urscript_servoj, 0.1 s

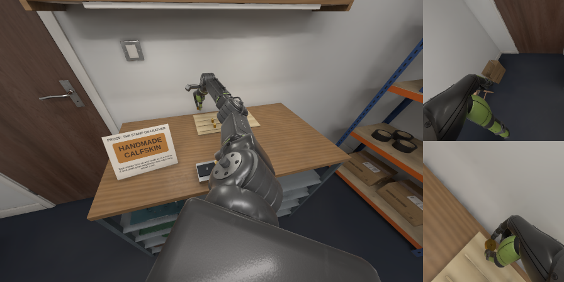R joints 49 72 -19 34 62 -59 -8, 401 -810 95, 1 -1 -100, 75 -66 1, 15, tips 16 25 124, 15 66 126, 7 44 67, -10 42 60, -22 40 54. L joints 100 81 -49 121 94 -104 39, 349 351 345, 0 0 -100, -100 0 0, 96, tips 15 12 123, 21 -106 124, 4 -106 125, -13 -107 122, -28 -104 102. Torso joints 361. Base. Head -70 42. Camera 49 -80 536, 25 -69 -67, -94 -34 0
servoj([0.8481, 1.2640, -0.3232, 0.5851, 1.0836, -1.0301, -0.1344]) # right
rq_move(216) # right
set_thumb([0.016, 0.025, 0.124]) # right
set_index([0.015, 0.066, 0.126]) # right
set_middle([0.007, 0.044, 0.067]) # right
set_ring([-0.010, 0.042, 0.060]) # right
set_little([-0.022, 0.040, 0.054]) # right
servoj([1.7398, 1.4150, -0.8606, 2.1140, 1.6347, -1.8123, 0.6821]) # left
rq_move(0) # left
set_thumb([0.015, 0.012, 0.123]) # left
set_index([0.021, -0.106, 0.124]) # left
set_middle([0.004, -0.106, 0.125]) # left
set_ring([-0.013, -0.107, 0.122]) # left
set_little([-0.028, -0.104, 0.102]) # left
set_torso([0.361])
set_base([0.000, 0.000, 0.0000])
set_head([-1.2222, 0.7382])

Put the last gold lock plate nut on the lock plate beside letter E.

servoj([0.8583, 1.2707, -0.3245, 0.5964, 1.0776, -1.0469, -0.1278]) # right
rq_move(255) # right
set_thumb([0.016, 0.030, 0.123]) # right
set_index([0.016, 0.060, 0.124]) # right
set_middle([0.007, 0.044, 0.068]) # right
